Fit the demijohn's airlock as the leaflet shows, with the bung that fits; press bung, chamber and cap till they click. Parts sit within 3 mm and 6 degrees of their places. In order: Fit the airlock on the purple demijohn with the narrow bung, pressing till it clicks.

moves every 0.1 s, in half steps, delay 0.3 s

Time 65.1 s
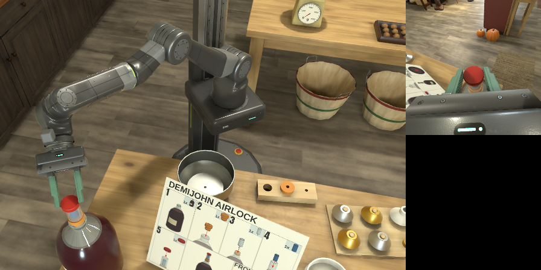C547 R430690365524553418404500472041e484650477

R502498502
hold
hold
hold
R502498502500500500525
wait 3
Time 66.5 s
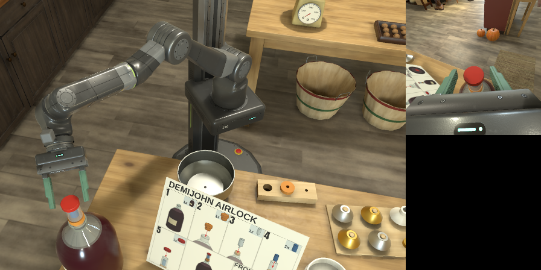C547 R430690365524553419404501472066e484649477

R489446542
R491452540
R493462532
R497474524
R500486512
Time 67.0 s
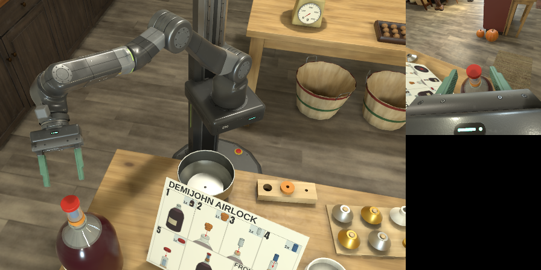C547 R428679373524553419404500472066e485643484

hold
hold
R500498502
hold
R502498502
hold
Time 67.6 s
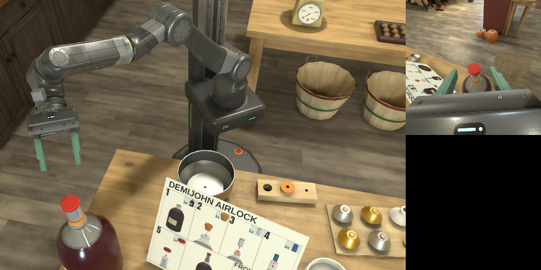C547 R426672379524553419404500472066e485640487

hold
hold
hold
hold
hold
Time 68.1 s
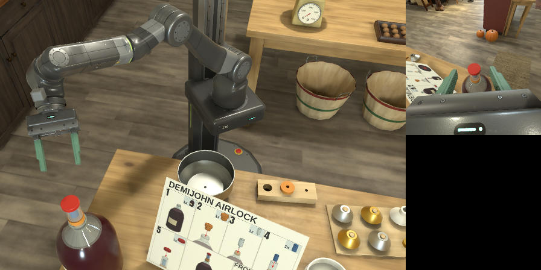C547 R426672379524553419404500472066e485641487

hold
hold
hold
hold
hold
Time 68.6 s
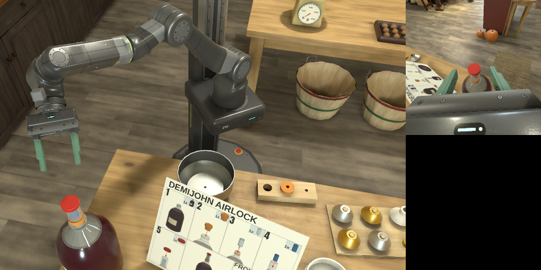C547 R426672379524553419404500472066e485641487

done
